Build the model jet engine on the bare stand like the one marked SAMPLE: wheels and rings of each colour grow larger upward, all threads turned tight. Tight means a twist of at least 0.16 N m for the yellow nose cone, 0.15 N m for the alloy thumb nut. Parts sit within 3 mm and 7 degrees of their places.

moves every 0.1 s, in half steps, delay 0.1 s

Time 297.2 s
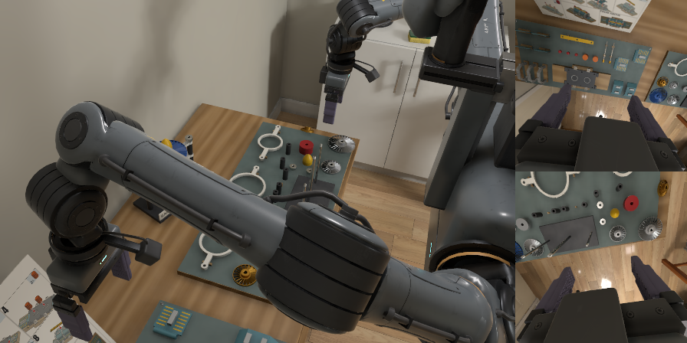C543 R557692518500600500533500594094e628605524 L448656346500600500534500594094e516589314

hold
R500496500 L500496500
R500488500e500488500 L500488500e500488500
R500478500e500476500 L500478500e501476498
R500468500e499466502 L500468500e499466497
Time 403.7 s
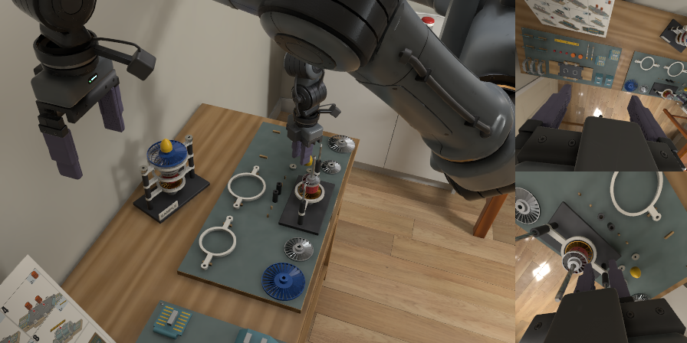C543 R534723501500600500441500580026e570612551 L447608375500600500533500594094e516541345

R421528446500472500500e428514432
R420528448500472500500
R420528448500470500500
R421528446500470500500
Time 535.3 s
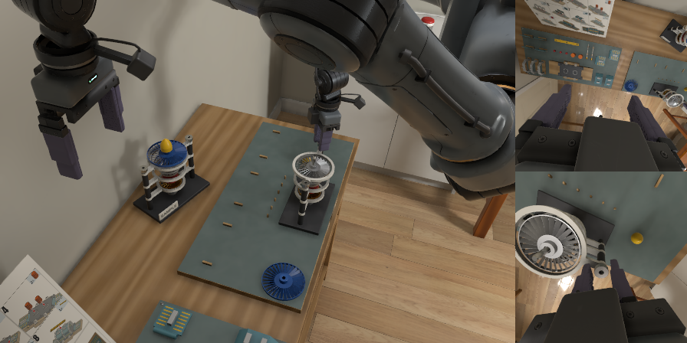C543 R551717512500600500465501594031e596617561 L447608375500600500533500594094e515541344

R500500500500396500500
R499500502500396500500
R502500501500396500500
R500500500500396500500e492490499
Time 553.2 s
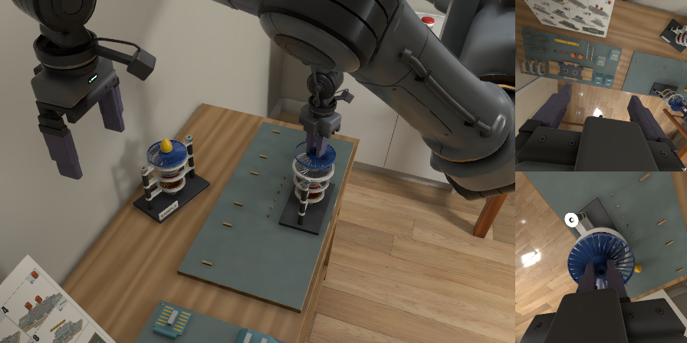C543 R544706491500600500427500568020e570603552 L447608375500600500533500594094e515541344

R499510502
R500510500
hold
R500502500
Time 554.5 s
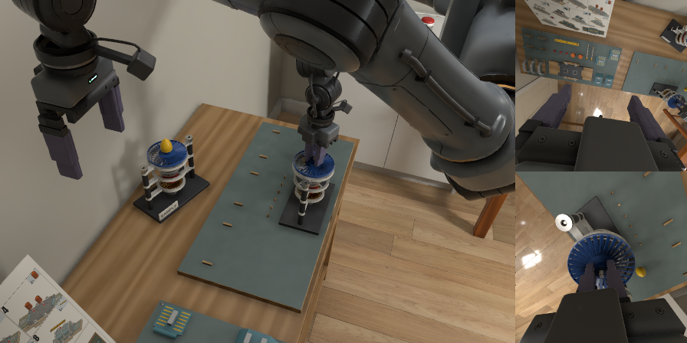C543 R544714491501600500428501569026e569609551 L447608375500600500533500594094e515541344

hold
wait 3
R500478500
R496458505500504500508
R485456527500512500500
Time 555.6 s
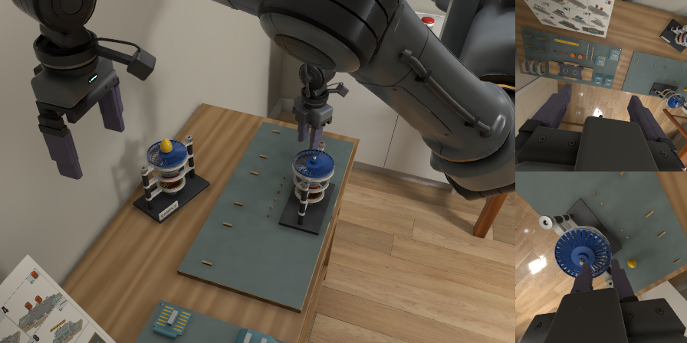C543 R539706502500600500437500578039e576603556 L447608375500600500533500594094e515541344

R491548590502526501500e541514518
R504558583502526501500e537516514
R514564578499526502500e538518513
R523570571499526502500
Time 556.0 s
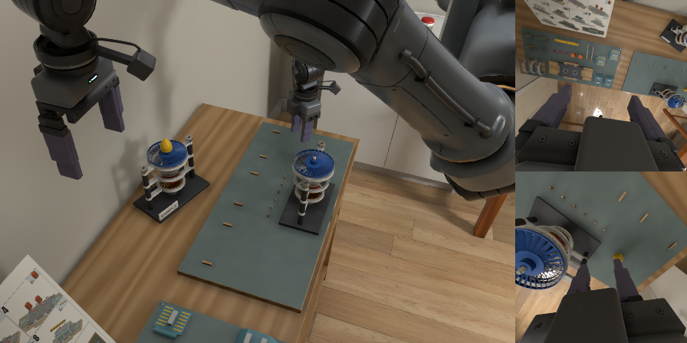C543 R537716522500600500454500589040e586606560 L447608375500600500533500594094e516541344

R530574563502526501500
R534576549502524501500
R534574538500522500500
R523560525500518500500
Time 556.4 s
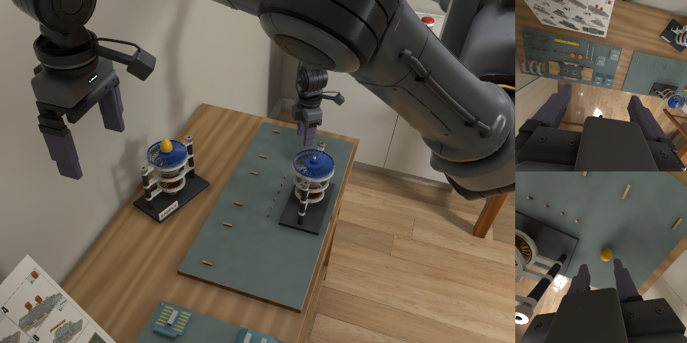C543 R544732536500600500472500596040e592612561 L447608375500600500533500594094e515541344

R511540510501512503500
R503520503
R502506501500502500500
hold
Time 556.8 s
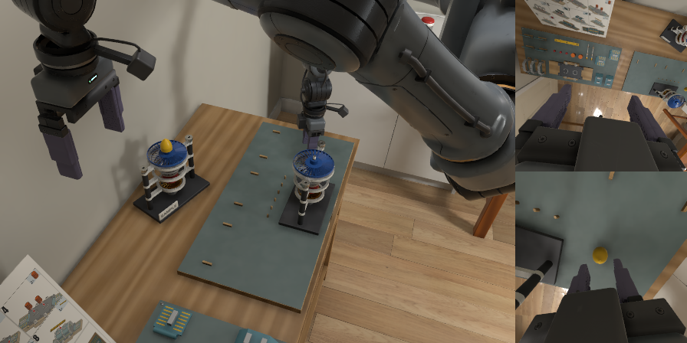C543 R548742539500600500482500598040e593617560 L447608375500600500533500594094e515541344

hold
R499522497
R499546497e479524487
R502554494e476528484
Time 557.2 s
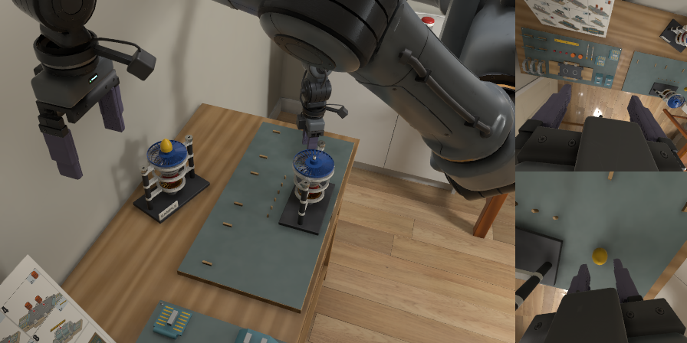C543 R547744539500600500482500598040e592619560 L447608375500600500533500594094e515541344

R501548498e482526486
R501538498
R500526500
R500514500
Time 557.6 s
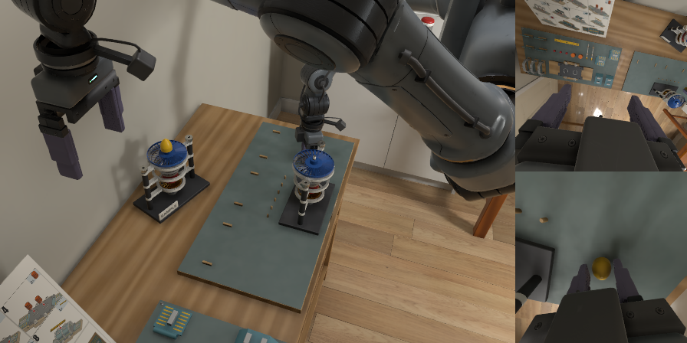C543 R547755538500600500482500598040e588625556 L447608375500600500533500594094e516541345

hold
hold
R500500500500500500460
hold
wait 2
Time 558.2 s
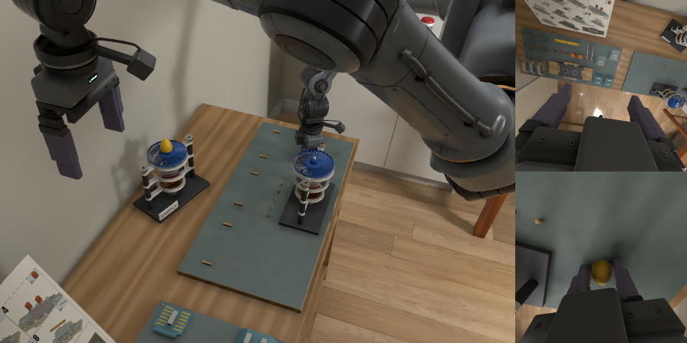C543 R547757538500600500482500598040e587626556 L447608375500600500533500594094e516541345

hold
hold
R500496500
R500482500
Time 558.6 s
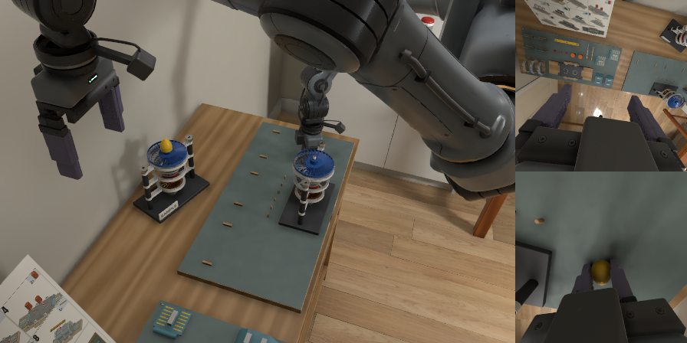C543 R547757538500600500482500598030e587626556 L447608375500600500533500594094e516541345

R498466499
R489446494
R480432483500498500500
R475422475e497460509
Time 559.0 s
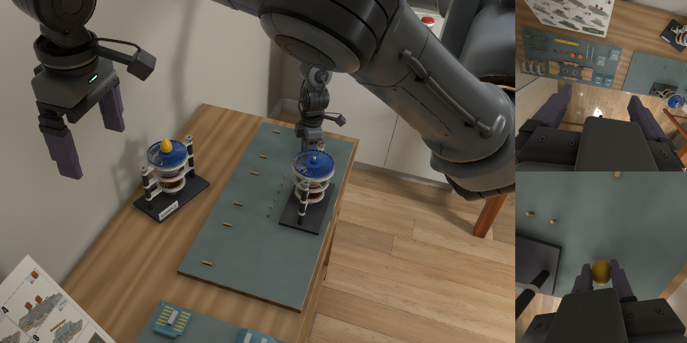C543 R546747537499600500482499598032e590622558 L447608375500600500533500594094e516541345

R473416468500498500500e493458508
R475416462e492462506
R479420455499498497500
R479420449
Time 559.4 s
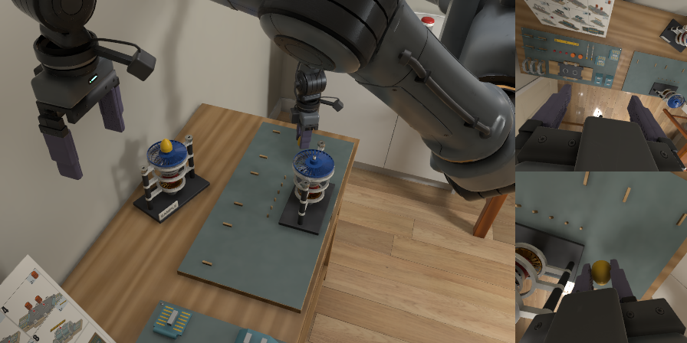C543 R540729529499600501481499598030e589613560 L447608375500600500533500594094e515541345

R483424444500496500500
R492430436
R499438428e468478489
R505448422499498497500e459480484
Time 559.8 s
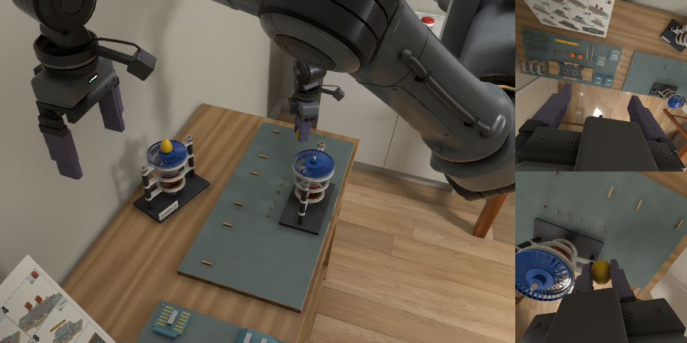C543 R537712516499600501479499598030e586607560 L447608375500600500533500594094e516541345

R513460416e456488481
R524478415500498500500e455502477
R530494423e456510473
R525508445500498500500
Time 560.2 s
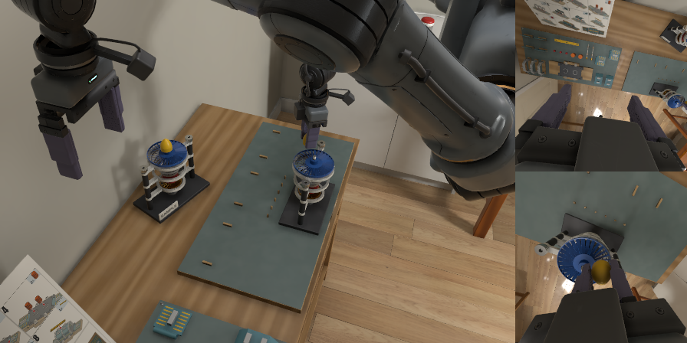C543 R541705498500600501477499597030e576605555 L447608375500600500533500594094e515541345

R517514468
R509510484
hold
R500500500
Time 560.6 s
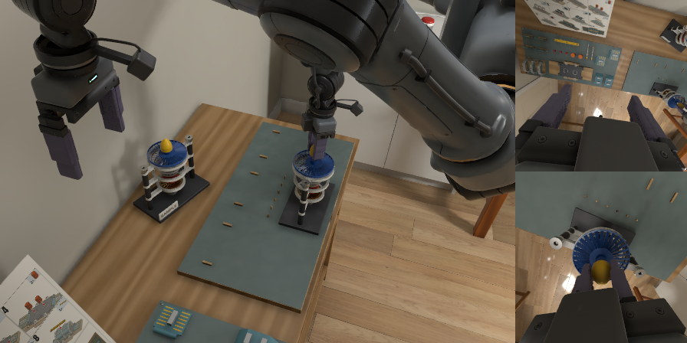C543 R544707491500600501476499597030e571607552 L447608375500600500533500594094e515541344

hold
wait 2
R497502501
R497506501
R498510499
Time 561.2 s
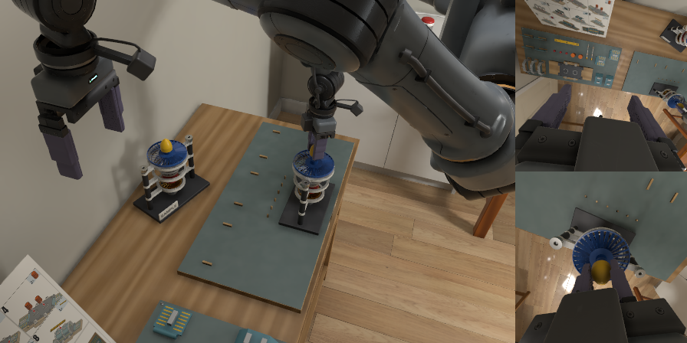C543 R544707491500600501476499597030e571608552 L447608375500600500533500594094e515541344

R500510500
R500508500
R500508500
R500506500
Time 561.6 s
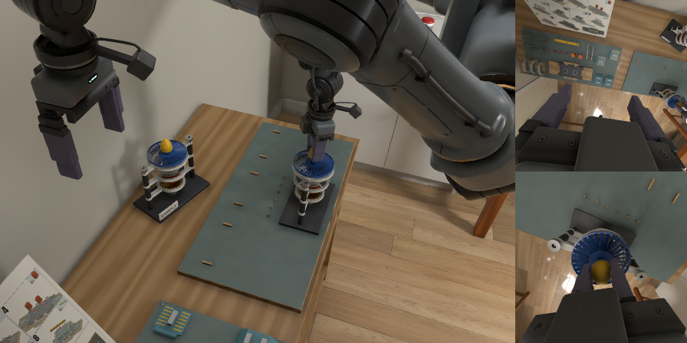C543 R544709491500600501476499597030e571609552 L447608375500600500533500594094e515541344

R500504500
hold
hold
R500500500500500500510
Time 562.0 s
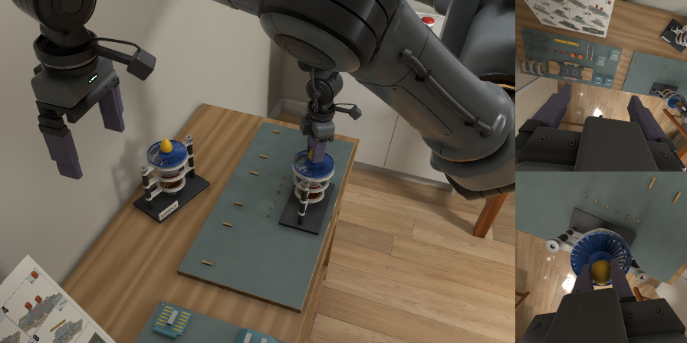C543 R544710492500600501476499597030e571609552 L447608375500600500533500594094e515541344

hold
hold
hold
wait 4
R500500500500476500500
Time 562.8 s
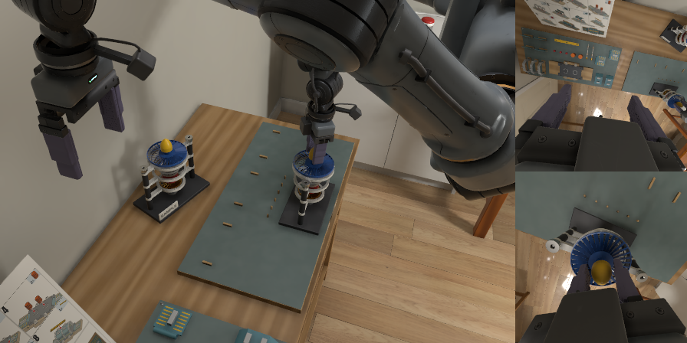C543 R544710492500600501476499597040e571609552 L447608375500600500533500594094e515541344

R500500500500432500500
R500500500500404500500e492484497
R500500500500396500500
R498500499500394500500
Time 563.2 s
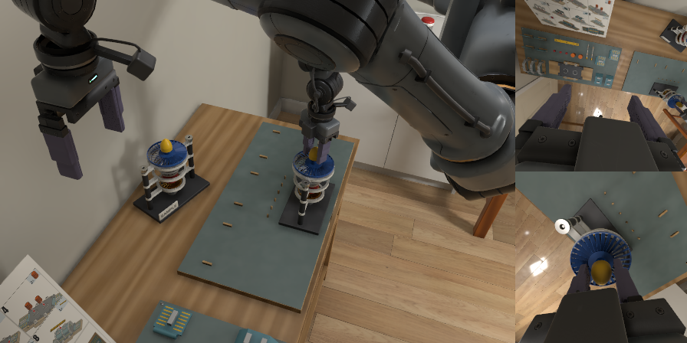C543 R544710492500600501429499571040e570608551 L447608375500600500533500594094e515541344

R500500500500394500500e494486498
R500500500500394500500
R500500500500396500500
R500500500500396500500e491482495
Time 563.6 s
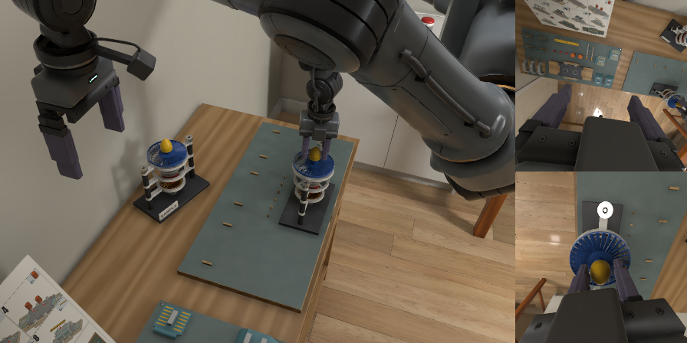C543 R544710491500600500400500497040e569605551 L447608375500600500533500594094e515541344

R500500500500394500500
R500500500500394500500
R500500500500394500500e491484495
R500498500499394502500
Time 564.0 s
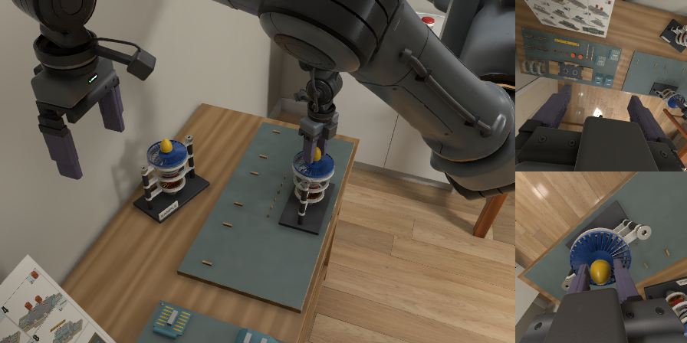C543 R544710491500600500434500425040e567602550 L447608375500600500533500594094e515541344

R500500500500396500500e499498502
R500500500500396500500
R500500500500394500500
R500500500500394500500
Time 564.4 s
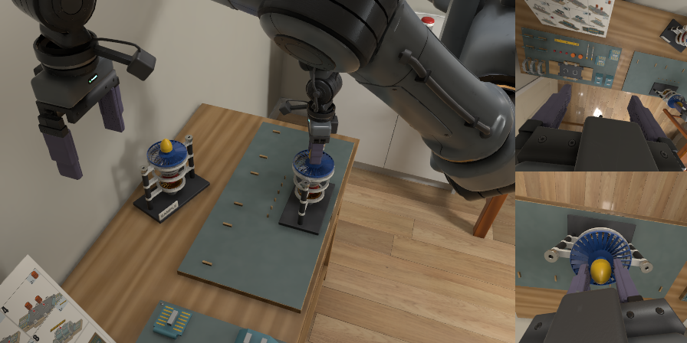C543 R544710492500600500509500400040e566600549 L447608375500600500533500594094e515541344

R500500500500394500500e504506506
R502500501499394502500
R502500501500396500500
R498500499500396500500e498500499
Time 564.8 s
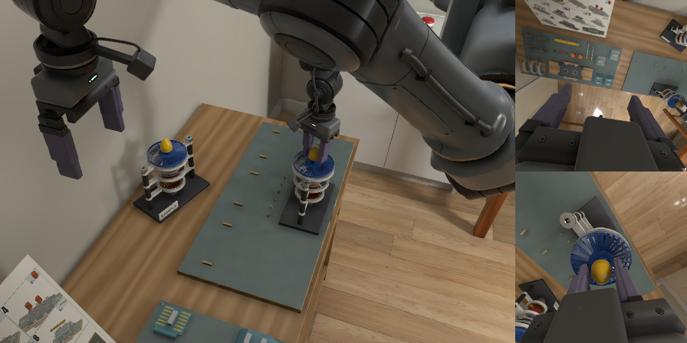C543 R544710492500600500579500439040e566600549 L447608375500600500533500594094e515541344

R500500500500394500500e503506503
R502500501500394500500
R498500499500396500500
R500500500500396500485
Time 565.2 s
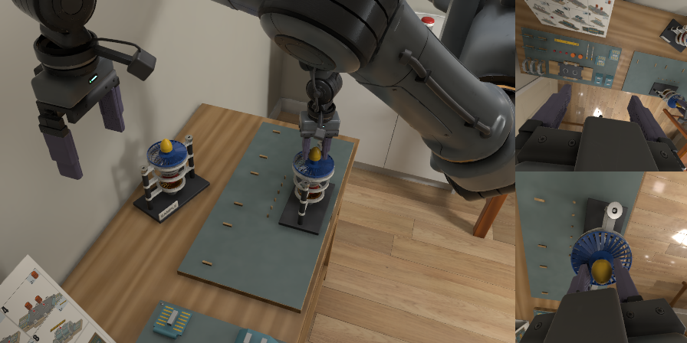C543 R544710491500600500599500516040e566599549 L447608375500600500533500594094e516541345

R502500501500394500500
R500500500500442500500
R500500500500530500500
R498500499500586500500e507510504 Le501500498
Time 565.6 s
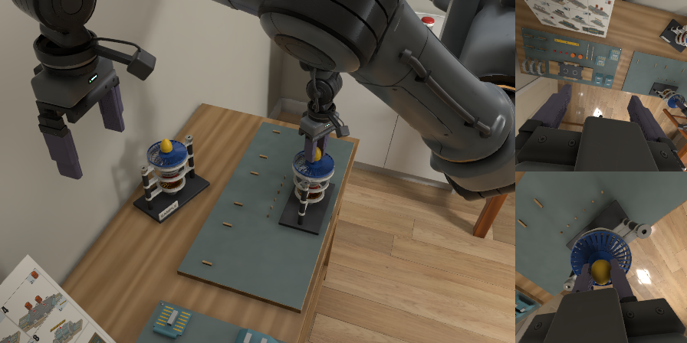C543 R544710492501600500578499563031e564597548 L447608375500600500533500594094e516541345

R498500499500602500500
R498500499500606500500
R498500499500606500500
R498500499500604500500e508512507
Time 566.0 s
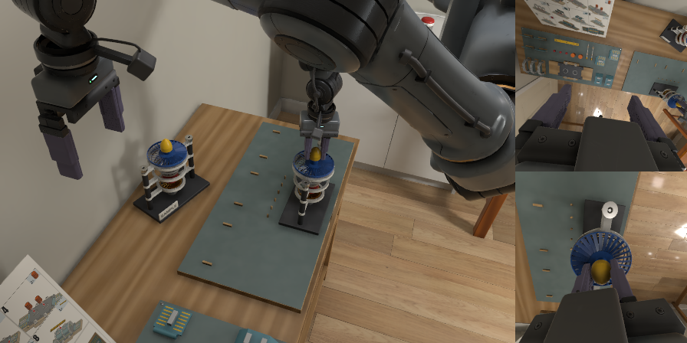C543 R544710492501600500599499489031e566600549 L447608375500600500533500594094e515541344

R498500499500604500500
R498500499500604500500
R498500499500604500500
R498500499500604500500e505508504
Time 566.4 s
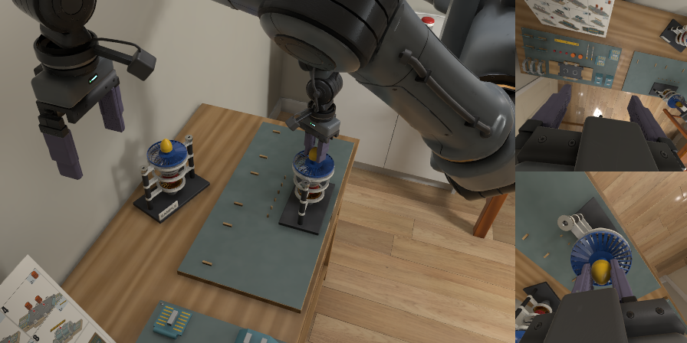C543 R544710492500600500561500421031e568604551 L447608375500600500533500594094e515541344

R498500499500606500500
R498500499500604500500
R498500499500604500500
R498500499500604500500
